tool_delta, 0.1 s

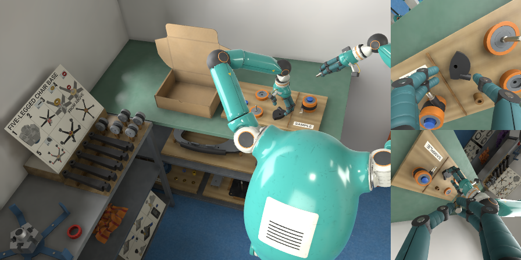R 400 1141 1296, -71 68 20, -68 -58 -45, 1, tips 0 -10 145, 12 9 147, -12 8 147. L 232 1355 1323, 1 100 0, -61 1 79, 64, tips 0 41 145, 12 -40 146, -12 -40 146. Base. Camera 1431, -9 74 67, 99 12 0

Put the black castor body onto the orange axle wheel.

R500500500500500500499t500504498i500497499m500496499 L503506517500501500499t500501500i500500500m500500500 B500500500
